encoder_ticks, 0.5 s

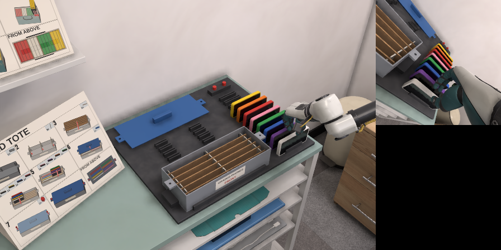R joints -34 67 104 11 -61 82, 315 -587 102, -11 -19 -98, 68 -73 7, 17, tips 15 31 125, 23 62 125, 6 63 126, -10 40 66, -21 40 59. Torso joints 435. Base. Camera 532 546 1106, 10 -74 -67, -99 -12 -1
1663,2810,3231,2170,1357,2981,17,15,31,125,23,62,125,6,63,126,-10,40,66,-21,40,59,435,0,0,2048

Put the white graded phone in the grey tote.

1658,2814,3229,2170,1360,2986,17,15,31,125,23,62,125,6,63,126,-10,40,66,-22,40,59,435,0,0,2048
